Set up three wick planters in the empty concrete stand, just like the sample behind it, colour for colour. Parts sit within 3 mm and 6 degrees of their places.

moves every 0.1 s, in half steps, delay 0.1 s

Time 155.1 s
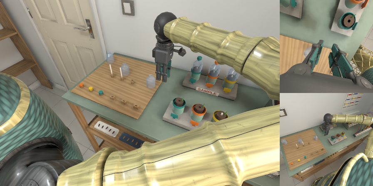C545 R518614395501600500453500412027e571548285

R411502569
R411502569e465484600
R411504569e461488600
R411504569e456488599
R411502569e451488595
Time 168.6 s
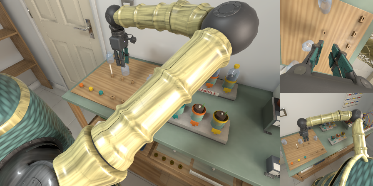C545 R468615430500600499453499412028e547539338

R425516560
R437524551
R454524536
R472518522
R487510511
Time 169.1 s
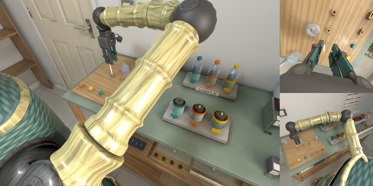C545 R451620443500600499453499412028e533541357

R495504504
hold
hold
hold
hold
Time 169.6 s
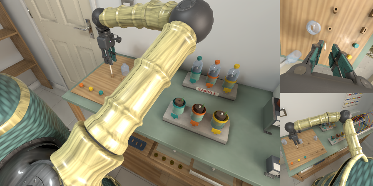C545 R450621444500600500453500412028e531541358

hold
hold
R502506501e503510502
R503516502
R502528501
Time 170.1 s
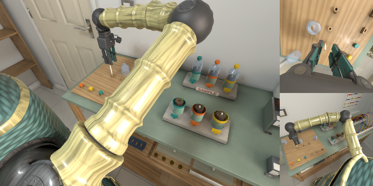C545 R451622444500600500453500412028e532542359

R500532500
R500528500
R500518500
R500510500
hold
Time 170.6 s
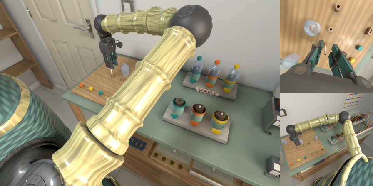C545 R451628445500600500453500412028e532546360

hold
R500498500500500500479
hold
hold
hold
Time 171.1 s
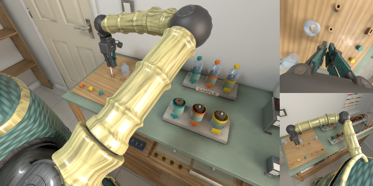C545 R451628445500600500453500412007e532546360

hold
R498500499500500500497
hold
R500500500
hold
